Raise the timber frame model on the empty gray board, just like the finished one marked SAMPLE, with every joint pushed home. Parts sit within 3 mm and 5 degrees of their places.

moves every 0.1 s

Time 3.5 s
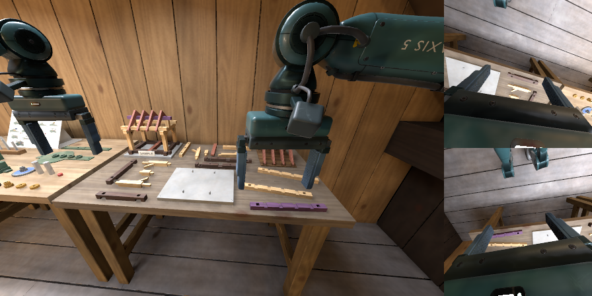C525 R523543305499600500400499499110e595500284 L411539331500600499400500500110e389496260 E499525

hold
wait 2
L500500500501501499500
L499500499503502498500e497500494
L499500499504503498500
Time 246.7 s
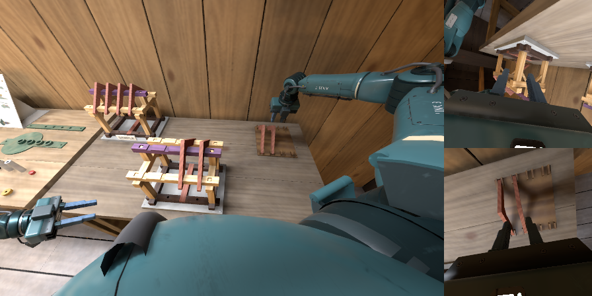C548 R568614399502597526600500492032e598536321 L398622295583540538459501591038e371559215 E475548

R504515505
R501507502
hold
hold
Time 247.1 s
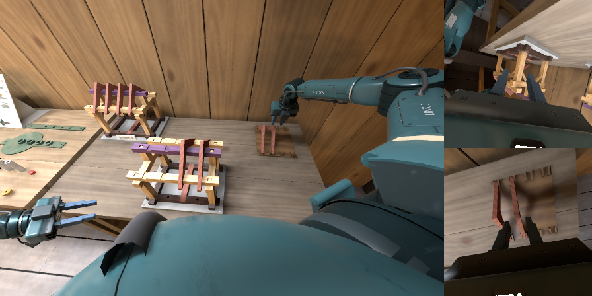C548 R569618400502596526600500492032e597537322 L398622295583540538459501591038e371559215 E475548

hold
R500507502
R500514504
R499523507
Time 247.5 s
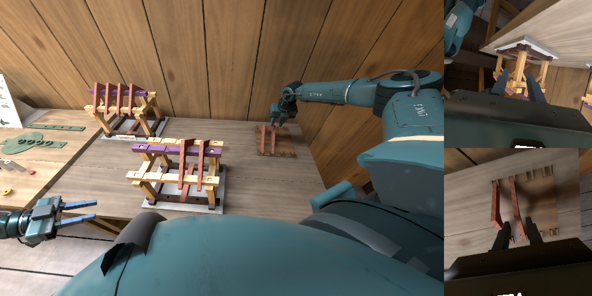C548 R569621401502596526600500492032e596539323 L398622295583540538459501591038e371559215 E475548

R499527509499501500500
R500525508
R500518505
R500509502
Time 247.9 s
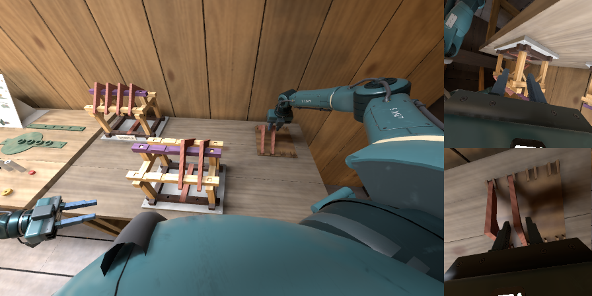C548 R569632404502597525600500491032e589544327 L398622295583540538459501591038e371559215 E475548

hold
hold
R500500501501500500468
hold
R501501500500500500500
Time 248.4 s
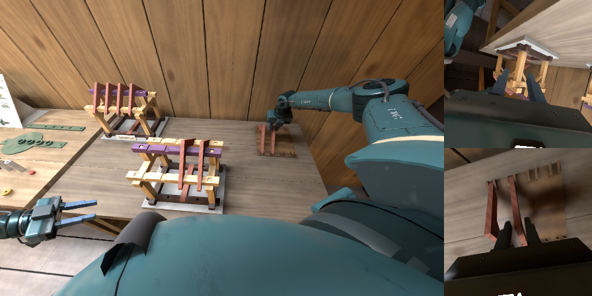C548 R569632405502597526600500491023e589544327 L398622295583540538459501591038e371559215 E475548

hold
hold
hold
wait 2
R500495500
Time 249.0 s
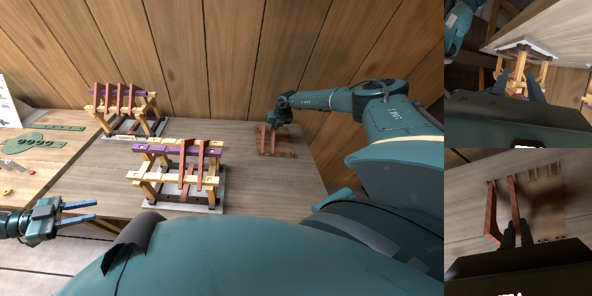C548 R569632405502597526600500491011e589544327 L398622295583540538459501591038e371559215 E475548

R499488500
R499474499
R497461498
R492454495e512478493 Le500500499
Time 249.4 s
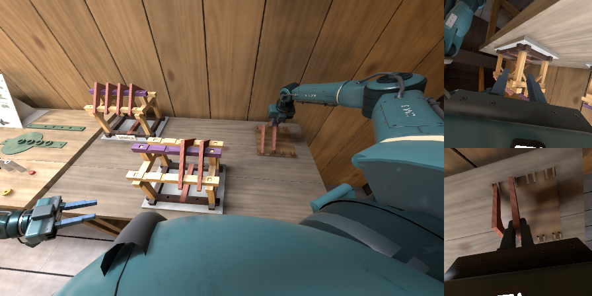C548 R569624404502597526600500491011e593540325 L398622295583540538459501591038e371559215 E475548

R485453491
R479453487
R475456484
R471459482
